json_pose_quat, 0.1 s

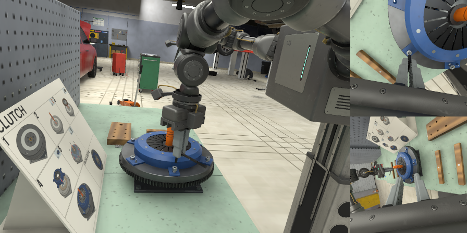R 505 -275 319, 23 78 -58, 16 -62 -77, 24. L 469 232 147, 0 0 -100, -69 -73 0, 5. Base. Camera 499 788 406, -2 -96 -29, -99 -2 12
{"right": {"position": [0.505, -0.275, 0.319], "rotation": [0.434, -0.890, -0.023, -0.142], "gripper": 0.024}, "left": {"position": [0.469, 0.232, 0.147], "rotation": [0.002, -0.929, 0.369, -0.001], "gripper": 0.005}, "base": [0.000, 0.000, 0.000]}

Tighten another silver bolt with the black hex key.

{"left": {"position": [0.469, 0.232, 0.142], "gripper": 0.000}}
